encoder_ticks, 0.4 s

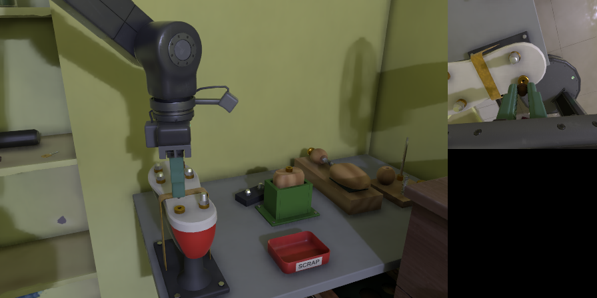R joints 16 26 104 0 50 -147, 418 -169 217, 0 0 -100, -75 -66 0, 14. Torso joints 473. Camera 31 -525 479, 77 53 -35, 56 -83 -1
2227,2348,3230,2045,2614,380,14,473

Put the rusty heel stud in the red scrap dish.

2256,2400,3103,2048,2689,738,6,473
